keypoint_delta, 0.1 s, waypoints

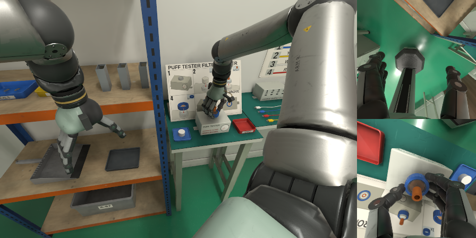R 175 464 626, -1 100 1, -83 0 -55, 47, tips 0 -32 145, 23 26 146, 0 33 147, -23 25 146. L -224 330 283, 0 100 0, 74 0 68, 126, tips 0 76 145, 23 -74 147, 0 -74 147, -23 -74 147. Base. Camera 566, 0 63 77, 100 0 0

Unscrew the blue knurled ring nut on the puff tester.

R499499499459499514540500487t500509498i500501500m500491499r500501500 L500500499500499501500500501 B500500500
